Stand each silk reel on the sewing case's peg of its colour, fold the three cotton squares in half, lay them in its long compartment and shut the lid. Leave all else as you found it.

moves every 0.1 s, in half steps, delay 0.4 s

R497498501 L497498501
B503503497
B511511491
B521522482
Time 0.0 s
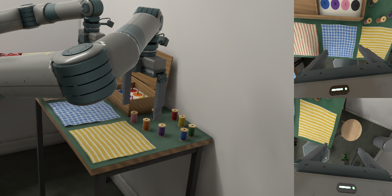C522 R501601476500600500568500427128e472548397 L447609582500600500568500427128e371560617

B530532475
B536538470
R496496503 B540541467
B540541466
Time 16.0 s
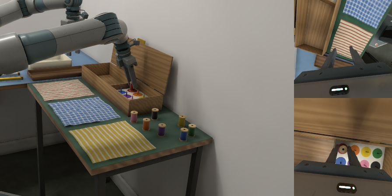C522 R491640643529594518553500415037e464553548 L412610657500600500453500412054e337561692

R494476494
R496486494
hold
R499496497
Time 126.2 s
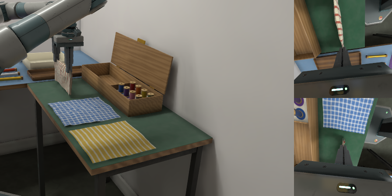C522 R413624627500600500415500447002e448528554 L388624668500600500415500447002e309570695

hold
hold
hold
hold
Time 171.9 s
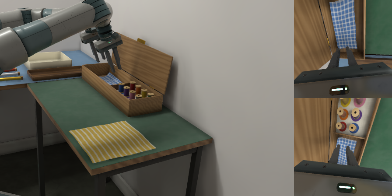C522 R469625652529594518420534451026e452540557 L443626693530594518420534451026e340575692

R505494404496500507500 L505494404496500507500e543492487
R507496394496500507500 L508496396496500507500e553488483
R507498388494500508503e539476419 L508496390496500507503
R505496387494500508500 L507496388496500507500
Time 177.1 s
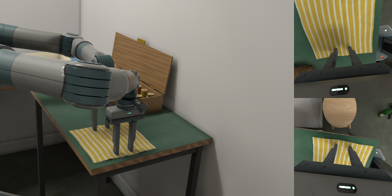C522 R489655506500600500415500448046e468564427 L463655547500600500415500447044e417588618

hold
hold
R497502500500500500494 L497502500500500500494
hold
R499502501500500500494 L497502500500500500494
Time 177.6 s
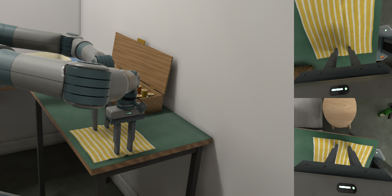C522 R489655506500600500415500448040e468564427 L463655547500600500415500447040e417588618

hold
R497502500500500500497 L499504501500500500497
hold
R497502500500500500496 L499502501500500500496
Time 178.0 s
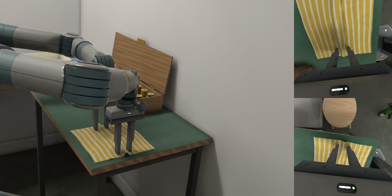C522 R489655506500600500415500448029e468564427 L463655547500600500415500447028e417588618

hold
R499502501500500500494 L499502501500500500494
hold
R497502500500500500497
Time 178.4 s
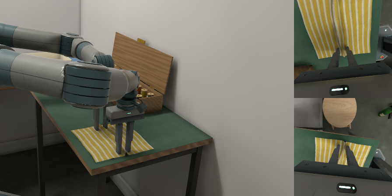C522 R489655506500600500415500448022e468564427 L463655547500600500415500447022e417588618

R497502500500500500492
hold
R497502500500500500509
hold
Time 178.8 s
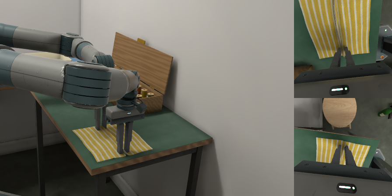C522 R489655506500600500415500448014e468564427 L463655547500600500415500448016e417588618

hold
hold
hold
hold
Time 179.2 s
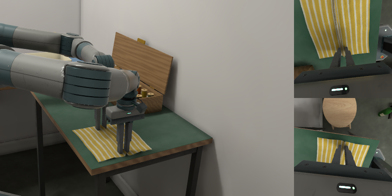C522 R489655506500600500415500448016e468564427 L463655547500600500415500448016e417588618

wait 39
R497502500500500500494 L499504501500500500494
hold
L497502500500500500497
hold
L497504500500500500504
hold
hold
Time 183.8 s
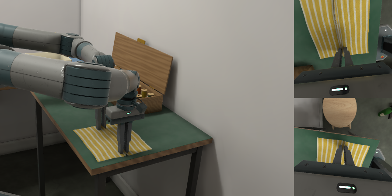C522 R489655506500600500415500448010e468564427 L463655547500600500415500448006e417588618

hold
hold
hold
hold
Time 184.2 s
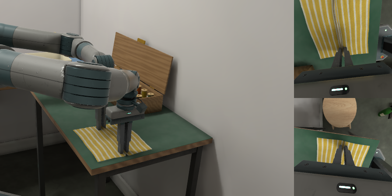C522 R489655506500600500415500448010e468564427 L463655547500600500415500448010e417588618

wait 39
R499502499500500500497 L499502501500500500497
R499502499500500500497
R499502501500500500497 L497504500500500500497
hold
hold
hold
R497498500500500500497 L497498500
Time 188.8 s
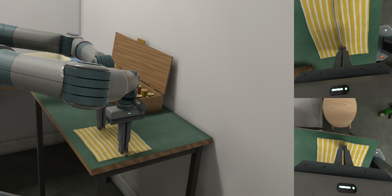C522 R489655506500600500415500447002e468564426 L463655547500600500415500448002e417588618

R497494500 L497494500500500500504
R497486500 L497486500
R499476501500500500504 L497476500
R499468501 L497468500
R497462500 L499464501
